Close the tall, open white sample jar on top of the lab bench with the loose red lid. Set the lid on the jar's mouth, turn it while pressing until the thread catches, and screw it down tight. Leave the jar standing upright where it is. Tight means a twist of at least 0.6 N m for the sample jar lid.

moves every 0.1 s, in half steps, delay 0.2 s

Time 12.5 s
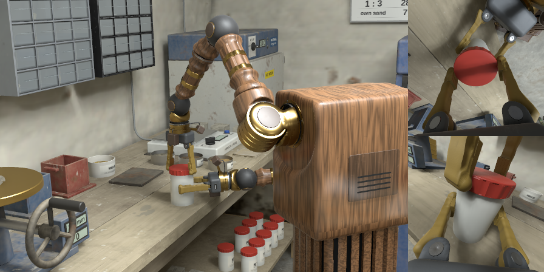C514 R474644673400504491491500600072e604629669 L476633673499600500575500434078e512519633

L504504496499638499500
L504504496499638499500
L504506496499638499500
L504506493500636500500
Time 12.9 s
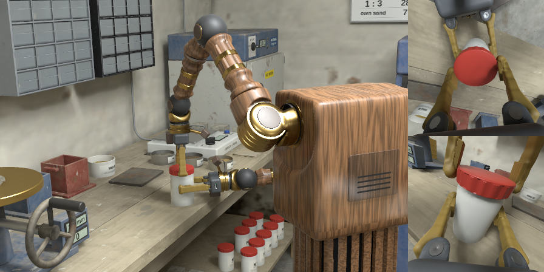C514 R474644673400504491491500600072e604629669 L476633674499600500507500400078e504519628

L504504493500636500500
L504504493499636499500
L504506493499638499500
L503506494499636499500
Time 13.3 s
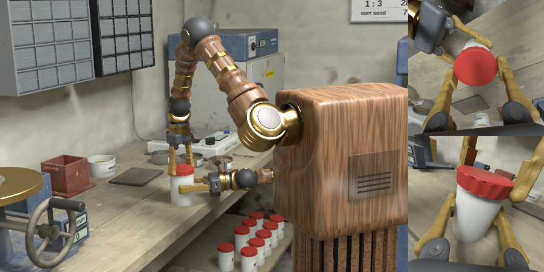C514 R474644673400504491491500600072e604629670 L476633674500600501435500424078e496520622

L502504493500626500500
L502504493500614500500
L502504493500596500500
L502504493500584500500
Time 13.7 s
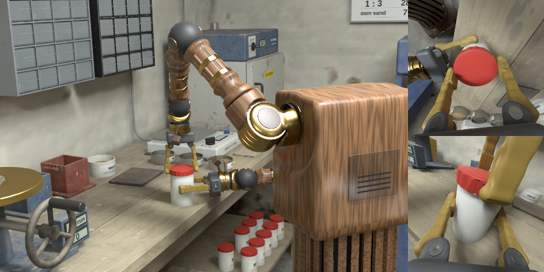C514 R474644673400504491491500600072e604629670 L477633674500600500400500491078e487523617

L502506493500574500500
L502506493500572500500
L502506493500572500500
L500506494500570500500
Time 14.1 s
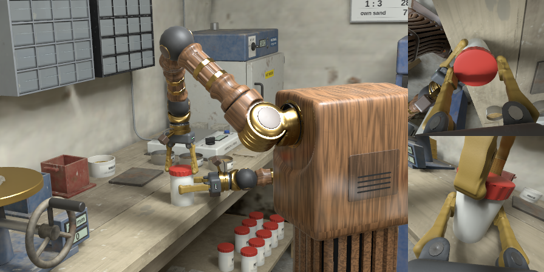C514 R474644673400504491491500600072e604629669 L477633674500600500409500541078e482526614

L500506494500558500500
R503498497500500500500 L502498496500500500500
hold
hold
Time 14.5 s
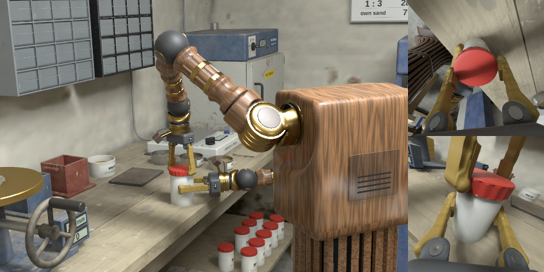C514 R474644673400504494494500600072e604630668 L477633674501600500428500569078e479528612

hold
hold
R501498499500506500529 L503498497500494500521
hold
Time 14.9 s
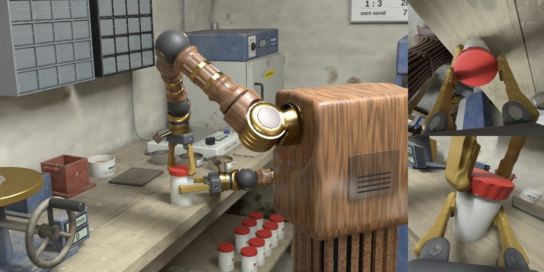C514 R474644673400504491491500600071e604629670 L477633674500600500425500566078e479528612

R504498499 L503496497
R509498497 L502492496
R516498499 L500486494
R532496502 L502466493
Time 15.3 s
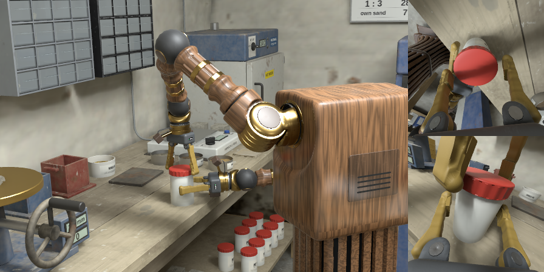C514 R474644673400504492492500600100e604630669 L477633674501600500423501564100e480527612

R552496503 L506446489
R576492505 L512426481
R590486506 L519418471
R593482506 L524418458
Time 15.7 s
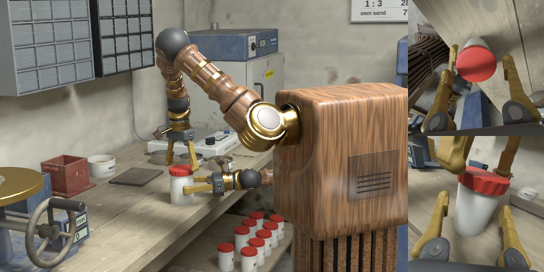C514 R478644674400504493493500600100e609631671 L477629673501600500423501564100e480525610

R588480503 L528424451e508480465
R574480502 L531438449
R557482502 L530452453
R534488501 L521470467
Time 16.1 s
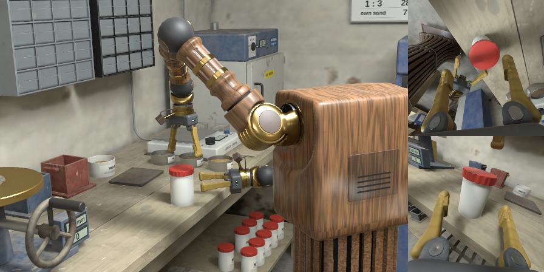C514 R495642675400504494494500600100e627633680 L481614667501600500423500564100e483518597

hold
hold
R502498496
hold
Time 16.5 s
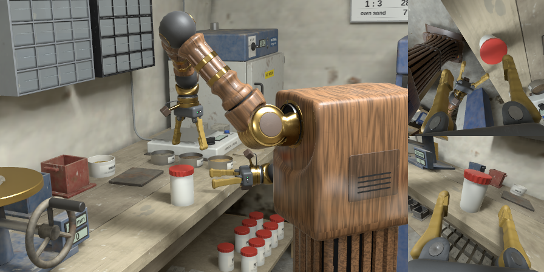C514 R500640676400504494494500600100e631633682 L485609663500600500423500564100e484516592

hold
L500498494
hold
hold
